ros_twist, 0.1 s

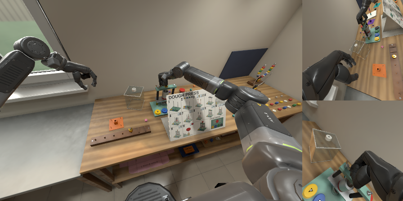R 658 -254 213, 17 6 -98, 93 34 18, 0, tips 21 44 80, 17 49 125, 6 44 74, -10 40 67, -22 39 60. L 588 175 333, 0 0 -100, -58 82 0, 27, tips 15 -26 125, 24 -68 125, 6 -68 125, -10 -40 66, -21 -39 59. Base. Head -15 42. Camera 79 -23 633, 71 -19 -68, -26 -97 0

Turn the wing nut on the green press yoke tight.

right_twist: {linear: {x: 0.021, y: 0.040, z: 0.058}, angular: {x: 0.00, y: 0.00, z: 0.00}}
right_gripper: {position: 0.000}
right_thumb: {thumb_x: 0.000, thumb_y: 0.000, thumb_z: 0.000}
right_index: {index_x: 0.000, index_y: 0.000, index_z: 0.000}
right_middle: {middle_x: 0.000, middle_y: 0.000, middle_z: 0.000}
right_ring: {ring_x: 0.000, ring_y: 0.000, ring_z: 0.000}
right_little: {little_x: 0.000, little_y: 0.000, little_z: 0.000}
left_twist: {linear: {x: 0.000, y: 0.000, z: 0.000}, angular: {x: 0.00, y: 0.00, z: 0.00}}
left_gripper: {position: 0.027}
left_thumb: {thumb_x: 0.000, thumb_y: 0.000, thumb_z: 0.000}
left_index: {index_x: 0.000, index_y: 0.000, index_z: 0.000}
left_middle: {middle_x: 0.000, middle_y: 0.000, middle_z: 0.000}
left_ring: {ring_x: 0.000, ring_y: 0.000, ring_z: 0.000}
left_little: {little_x: 0.000, little_y: 0.000, little_z: 0.000}
cmd_vel: {linear: {x: 0.000, y: 0.000}, angular: {z: 0.00}}
head: {pan: 0.00, tilt: 0.00}
